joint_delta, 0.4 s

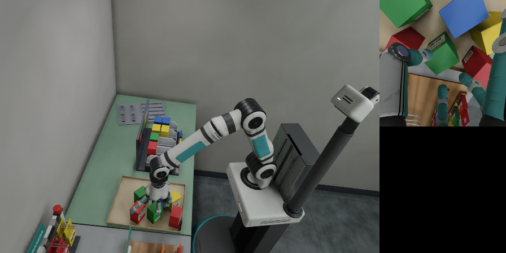R joints -8 20 110 1 49 -122, 548 69 132, 0 1 -100, -63 78 1, 58, tips 0 -37 146, 111 -36 131, 22 30 147, -22 30 147, -111 -36 131. Torso joints 683. Base. Camera 654 774 1228, -21 -73 -65, -98 16 13

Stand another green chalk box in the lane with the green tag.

R503499502500499497499i502500498m500500500r500500499l499499499
